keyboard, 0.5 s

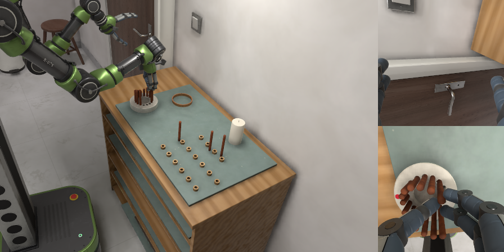R -130 835 1307, 6 100 -3, 53 -6 -85, 1, tips 0 -10 146, 12 12 148, -12 5 146. L -255 664 1554, 77 38 52, -31 93 -22, 126, tips 0 75 145, 12 -74 147, -12 -74 147. Base. Camera 1825, 4 63 78, 100 -6 0

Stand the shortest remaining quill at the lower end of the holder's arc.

R> w1 z12 thumb 0 -8 0 index 0 8 1 middle 0 8 0
